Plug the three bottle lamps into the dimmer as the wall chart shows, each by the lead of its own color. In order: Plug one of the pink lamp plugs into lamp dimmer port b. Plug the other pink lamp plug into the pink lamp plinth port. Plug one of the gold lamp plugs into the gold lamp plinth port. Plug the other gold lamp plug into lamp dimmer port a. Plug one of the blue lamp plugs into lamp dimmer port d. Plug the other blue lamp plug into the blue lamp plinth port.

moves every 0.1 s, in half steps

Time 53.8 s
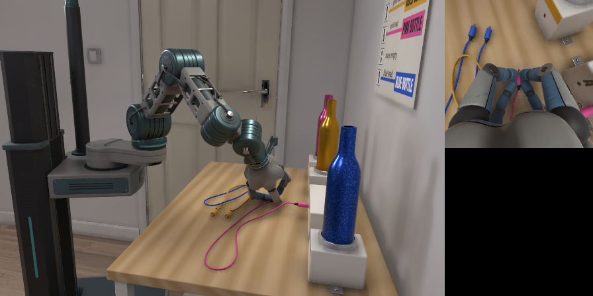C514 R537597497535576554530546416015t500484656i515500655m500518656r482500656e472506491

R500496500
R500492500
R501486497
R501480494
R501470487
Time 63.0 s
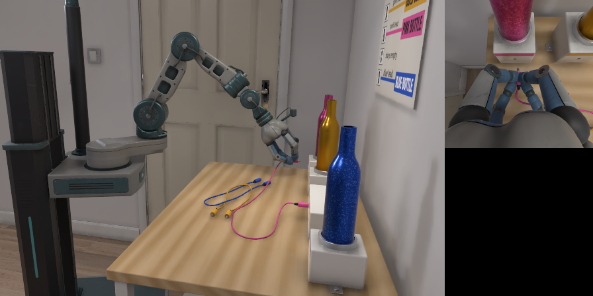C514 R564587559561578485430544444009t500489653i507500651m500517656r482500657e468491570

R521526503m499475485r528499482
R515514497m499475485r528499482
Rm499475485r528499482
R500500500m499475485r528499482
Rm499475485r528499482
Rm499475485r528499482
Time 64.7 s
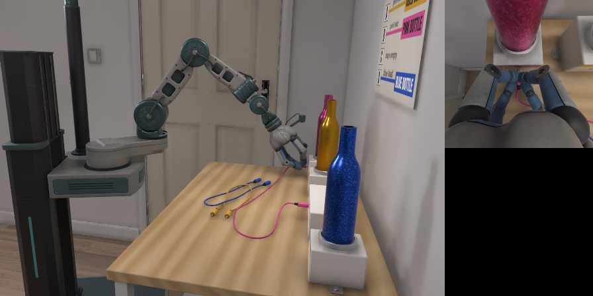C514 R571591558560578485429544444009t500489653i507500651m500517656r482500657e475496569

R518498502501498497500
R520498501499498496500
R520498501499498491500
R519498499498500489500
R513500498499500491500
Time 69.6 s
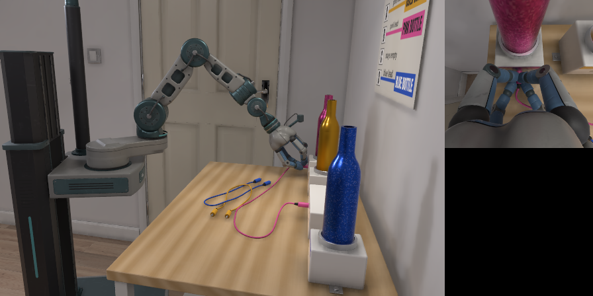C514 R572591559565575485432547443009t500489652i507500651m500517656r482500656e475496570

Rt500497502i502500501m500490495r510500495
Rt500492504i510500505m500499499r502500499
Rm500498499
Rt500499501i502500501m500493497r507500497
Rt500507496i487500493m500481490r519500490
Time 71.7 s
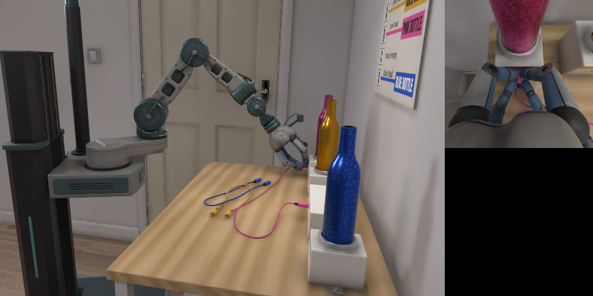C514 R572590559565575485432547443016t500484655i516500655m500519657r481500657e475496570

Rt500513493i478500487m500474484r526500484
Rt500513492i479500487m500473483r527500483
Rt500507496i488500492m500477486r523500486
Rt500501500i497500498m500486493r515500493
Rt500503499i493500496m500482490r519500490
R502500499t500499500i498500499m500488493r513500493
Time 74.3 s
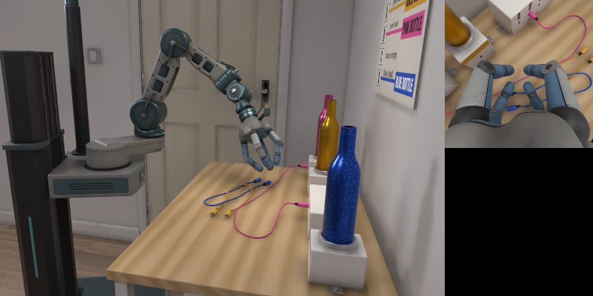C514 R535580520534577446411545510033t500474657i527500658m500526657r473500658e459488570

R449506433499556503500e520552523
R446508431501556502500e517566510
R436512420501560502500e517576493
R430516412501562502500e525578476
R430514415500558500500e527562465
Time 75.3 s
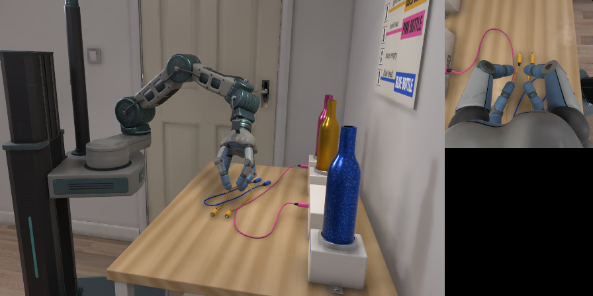C514 R508584486487579440442544569033t500474657i527500658m500526657r473500658e466509562

R500500500
hold
R501500497
R495506479500502500500
R490510456e505516472
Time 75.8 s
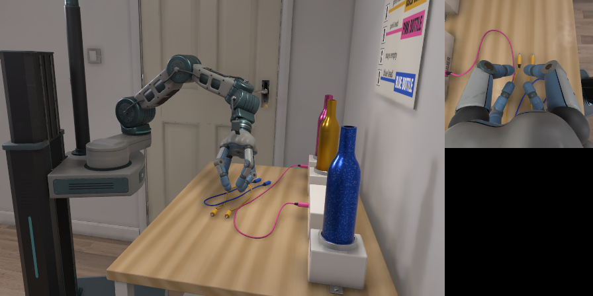C514 R507585483487579440443544570033t500474657i527500658m500526657r473500658e466509561

R483516432503506501500
R480518417504508499500
R478520406503510498500
R476522405503508498500
R479526420502506499500
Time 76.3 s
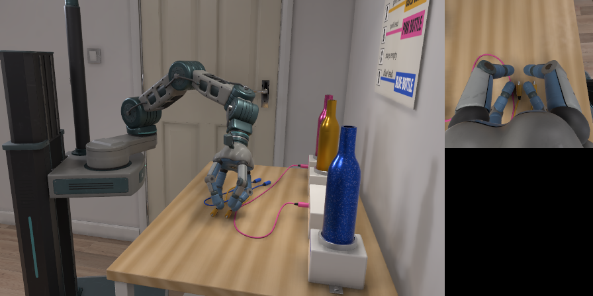C514 R502590461483581444449541575033t500474657i527500658m500526657r473500658e470514547

R486530437
R492532464
R496528483
R500518500
R508510512
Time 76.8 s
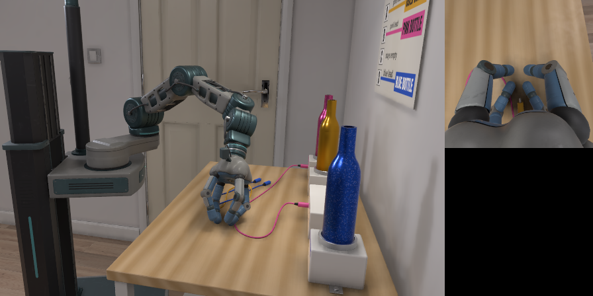C514 R501596455483581444450542575031t500474657i527500658m500524656r476500656e472518540

R510508522
R511506531r496500502
R509506538m500505502r495500502
R506506542m500506503r494500503
R506506542r493500503e492508527
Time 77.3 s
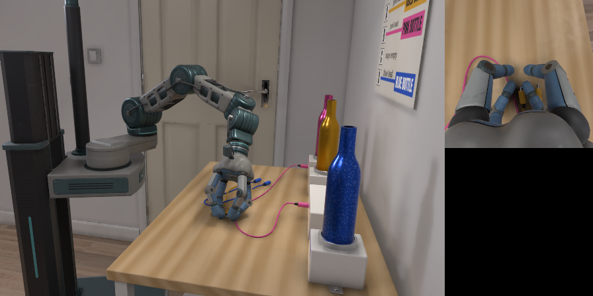C514 R503596462483581443450542575029t500474657i527500658m500522656r478500656e472517545

R508506540m500507503
R509506538m500508503r492500503
R505506533r492500503e495514521
R503506522m500509503r491500503
Rm500509503r491500503
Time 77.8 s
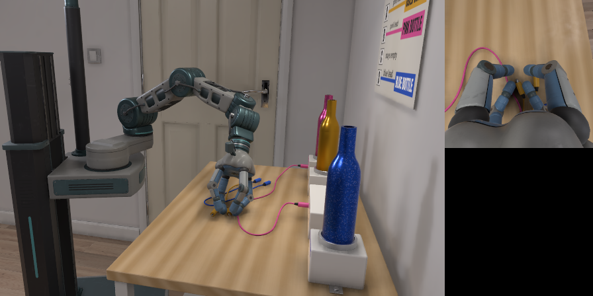C514 R504596469483581443450542575031t500474657i527500658m500524657r476500657e470520550

R501508504m500509503r491500503
Rm500509503r490500503
Rm500510503
R501506504t500499500i501500500m500512503r488500503
R501500504m500513503r487500503
R501498504501494502500r487500503
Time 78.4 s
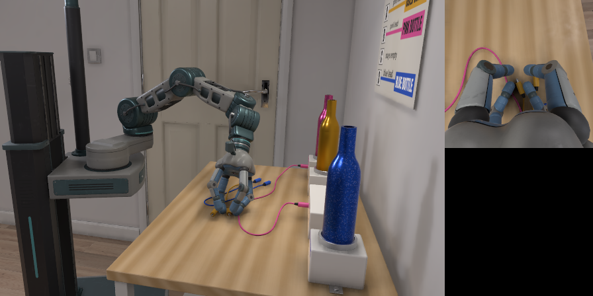C514 R504595469483581443449542575035t500473657i527500658m500527657r473500658e470519550

R502500503500484500500t500499500m500510503
R501502504500478500500
R499504503500474500500m500506502r494500501
R499506503501474502500r496500501
R499506503499474503500m500503501r497500501
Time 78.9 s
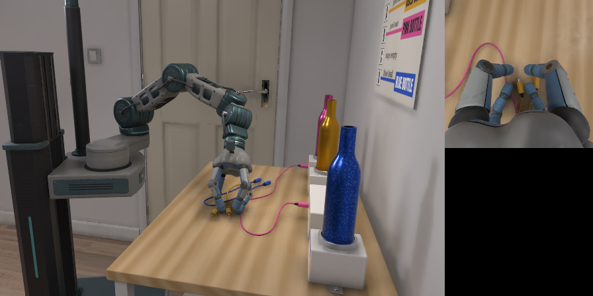C514 R505595470493580441437542565040t500472657i527500658m500532659r468500658e463516552

R499506503498474501500r498500501
R499506503500472500500m500502501r499500501
R499506503500478500500m500501500r499500500
R500506510500488500500m500501500r500500501
R498504516m500500501r501500500
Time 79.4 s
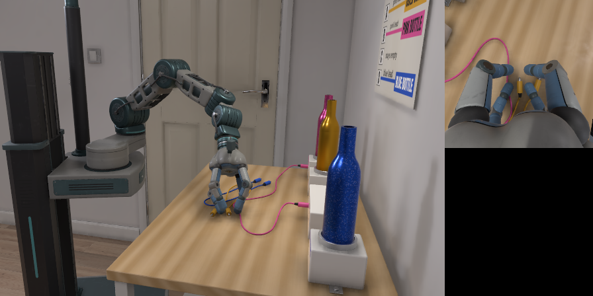C514 R505595470504580440426543551039t500472657i527500658m500530658r470500658e456513553

R498504518m500500501
R498502516
R499502513m500501500r500500499
Rm500501500
hold
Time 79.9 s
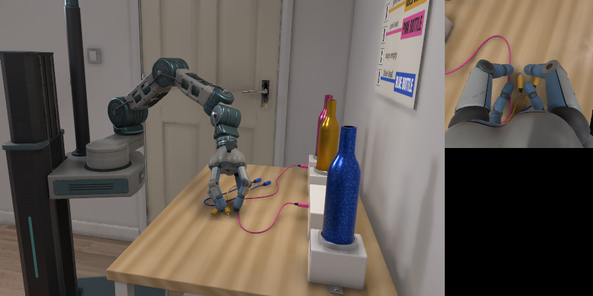C514 R505595473505580440425543551037t500472657i527500658m500528658r471500657e455512555

R500502500m500501500r501500500
hold
hold
hold
hold
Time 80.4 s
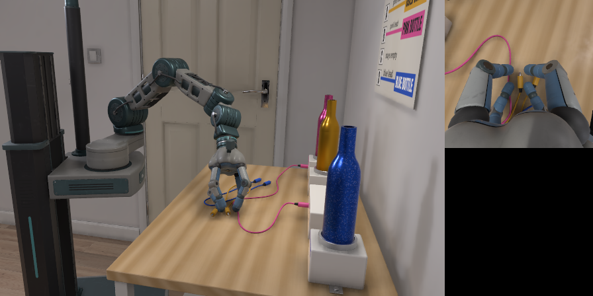C514 R505595474505580440425542551036t500472657i527500658m500528658r472500657e455512555

R500496500i498500499m500499500
R500490500t500504499i493500498m500494498r505500498
R498492504497498499500t500504498i492500497m500493497r507500497
R495498506496496501500t500504499m500494498r506500498
R495504506t500499501i504500501m500503501r498500501
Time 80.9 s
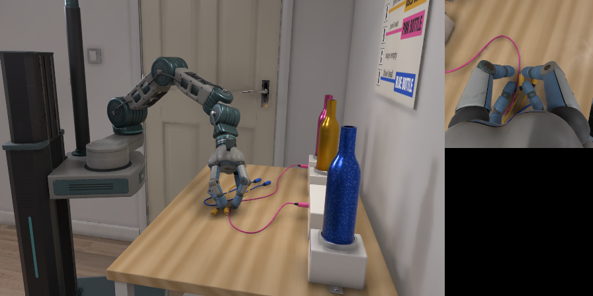C514 R504594474505579439425543550028t500476656i521500656m500522656r477500655e454511556

R497510502r496500502
R500514500i505500502m500504502
R500514500t500504500i497500501m500496501r503500501
R500510500i491500501m500491501r509500501
Rt500505500i495500500m500497501r503500501
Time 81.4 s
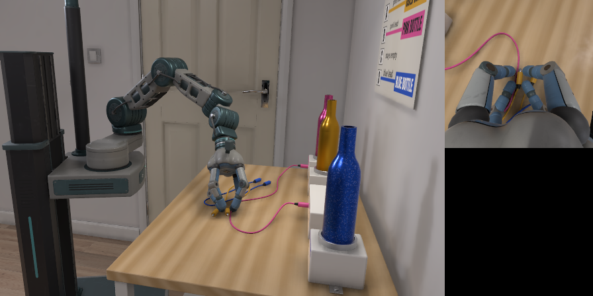C514 R504596475506579439424543549023t500478657i522500658m500520657r480500657e454512556

Rt500504500i495500500m500501501r503500501
R499506498500500500500t500504500m500503500r497500500
Rt500502499i495500498m500495498r504500498
Rt500503498i493500496m500492497r507500497
R500504500i494500497m500492498
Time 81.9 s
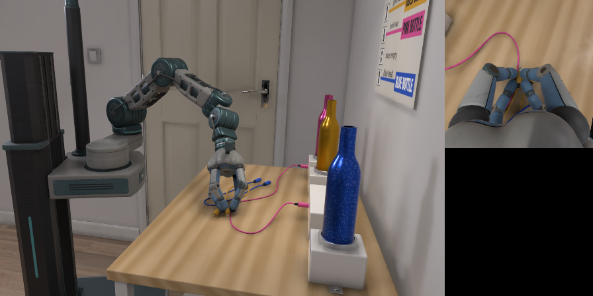C514 R504597475506579439424544549015t500483656i514500656m500517656r482500656e454512556

R500502500
R500500500r506500498
R499498498
hold
R500498500
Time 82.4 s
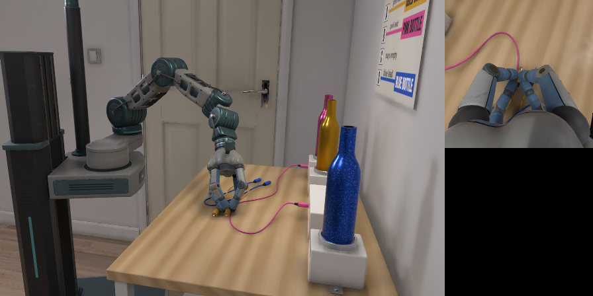C514 R504596475506579439424543549012t500484655i511500654m500516657r483500657e454512556

R500496500
R500492500
R503486501
R506478505e495500506
R511468509
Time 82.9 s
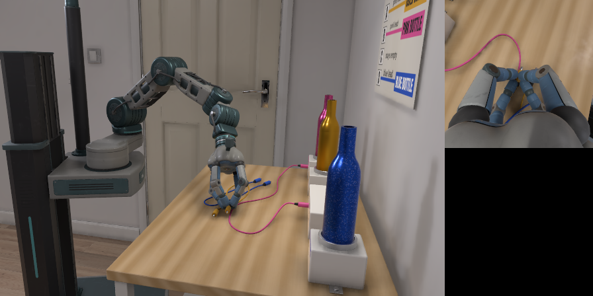C514 R504593475506579439424543549012t500484655i511500654m500516657r483500657e454511557

R515462514
R522460519
R525462522
R516476516
R506492505
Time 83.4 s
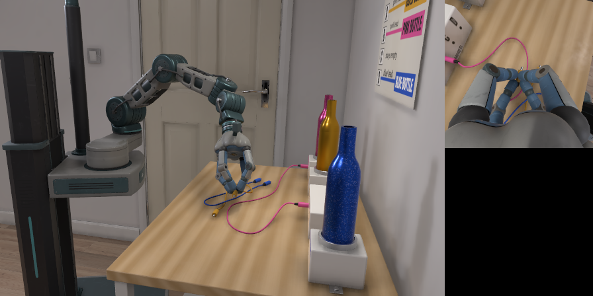C514 R509584479506579439424543549012t500484655i511500654m500516657r483500657e455509560

hold
hold
hold
R511502502500486500500
R523504506500470500500
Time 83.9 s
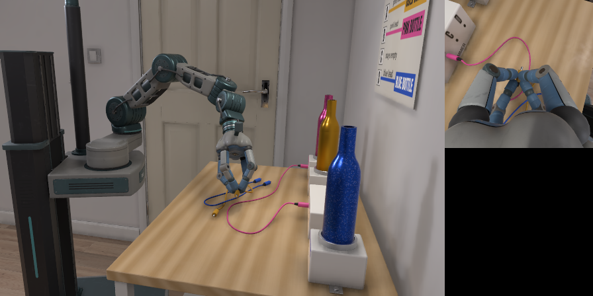C514 R511585480509579439421543544012t500484655i511500654m500516657r483500657e454509560

R526502506499464498500
R526502506499464498500
R523504506500462500500
R523504506500462500500
R521502505502464499500
